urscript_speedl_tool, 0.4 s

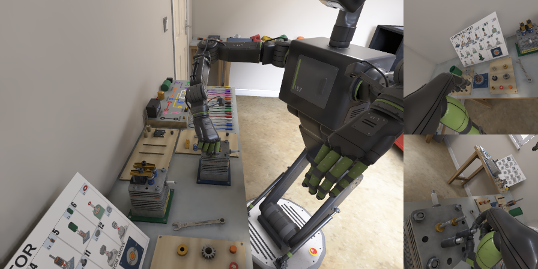R 30 538 660, -13 98 -12, 51 -3 -86, 6, tips 17 32 107, 18 63 109, 6 45 63, -10 43 55, -23 42 50. L 259 313 329, 0 100 0, 90 0 43, 96, tips 15 12 123, 21 -106 124, 4 -106 125, -13 -107 122, -28 -104 102. Base. Camera 652, 1 56 83, 100 -2 0

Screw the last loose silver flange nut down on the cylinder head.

speedl(in_tool([0.000, 0.000, 0.000, 0.00, 0.00, 0.00]), a=5) # right
rq_move(222) # right
set_thumb([-0.001, -0.003, 0.000]) # right
set_index([-0.001, 0.001, -0.002]) # right
set_middle([0.000, -0.002, 0.019]) # right
set_ring([0.000, -0.001, 0.009]) # right
set_little([0.000, -0.002, 0.009]) # right
speedl(in_tool([0.000, 0.000, 0.000, 0.00, 0.00, 0.00]), a=5) # left
rq_move(0) # left
set_thumb([0.000, 0.000, 0.000]) # left
set_index([0.000, 0.000, 0.000]) # left
set_middle([0.000, 0.000, 0.000]) # left
set_ring([0.000, 0.000, 0.000]) # left
set_little([0.000, 0.000, 0.000]) # left
set_base([0.000, 0.000, 0.000])
